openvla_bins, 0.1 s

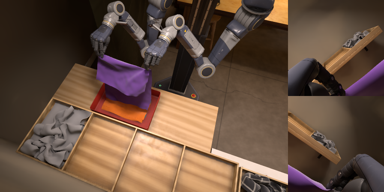R -216 -205 874, -24 82 52, -37 42 -83, 0, tips 16 37 124, 24 47 125, 6 46 124, -10 43 56, -22 42 51. L 14 -136 826, -30 79 54, 47 -36 80, 0, tips 15 -40 124, 23 -43 123, 6 -49 125, -10 -43 56, -22 -41 51. Base. Camera 1092, -1 -46 -89

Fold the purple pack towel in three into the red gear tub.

130 125 132 128 128 128 0 128 128 128 128 128 128 128 128 128 128 128 128 128 128 128 130 125 131 128 128 128 0 128 128 128 128 128 128 128 128 128 128 128 128 128 128 128 128 128 128
